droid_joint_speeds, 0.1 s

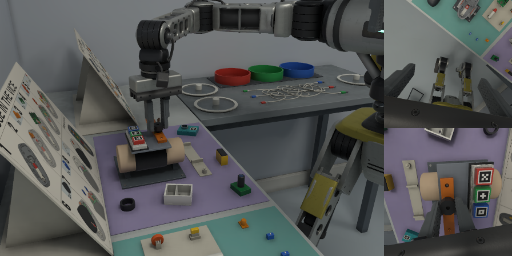R joints 88 68 -90 99 -91 88 133, 437 -362 122, 0 0 -100, 97 -22 0, 25. L joints 142 32 -109 94 -47 98 -122, 382 130 391, 0 0 -100, 0 -100 0, 110. Torso joints 341. Base. Camera 888 267 454, -61 -68 -41, -74 67 -1

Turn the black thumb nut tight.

[-0.06, 0.00, 0.07, 0.00, -0.02, 0.02, 1.47, 1.00, 0.00, 0.00, 0.00, 0.00, 0.00, 0.00, 0.00, 0.00, 0.000, 0.000, 0.000, 0.00]
